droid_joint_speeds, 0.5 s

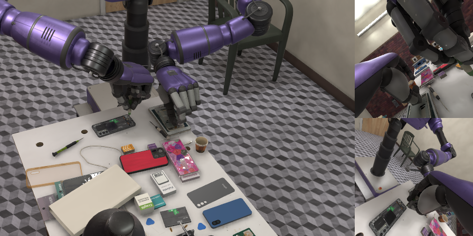R joints 100 56 -105 100 132 -68 -82, 627 -317 112, -3 7 -100, -39 92 8, 0, tips 28 71 217, 42 92 220, 10 90 219, -18 75 98, -39 73 89. L joints 78 1 -106 99 -4 -94 104, 765 -168 59, 62 -6 -78, -78 7 -62, 12, tips 29 -54 196, 30 -110 198, 11 -76 130, -17 -70 116, -37 -69 104. Torso joints 397. Camera 1810 -852 1126, -65 42 -64, 48 87 8

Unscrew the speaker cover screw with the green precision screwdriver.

[0.23, 0.35, -0.25, 0.55, -0.61, 0.84, 1.32, 1.00, 0.000, 0.000, 0.000, 0.000, 0.000, 0.000, 0.000, 0.000, 0.000, 0.000, 0.000, 0.000, 0.000, 0.000, 0.000, 0.00, 0.00, 0.00, 0.00, 0.00, 0.00, 0.00, 0.93, 0.000, 0.000, 0.000, 0.000, 0.000, 0.000, 0.000, 0.000, 0.000, 0.000, 0.000, 0.000, 0.000, 0.000, 0.000, -0.002]
